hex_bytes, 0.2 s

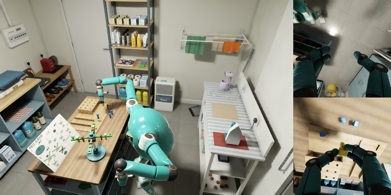R -493 1190 1610, 0 100 0, 8 0 -100, 15, tips 0 -17 145, 12 13 146, -12 18 147. L -164 1159 633, -1 100 -1, 13 -1 -99, 59, tips 0 39 145, 12 -37 146, -12 -37 146. Base. Camera 2201, -1 58 81, 100 2 0

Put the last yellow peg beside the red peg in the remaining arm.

7D5A4475480D7F5665FF280080080080080080080080080080080080080080080086C800800800800800800800800800800800800
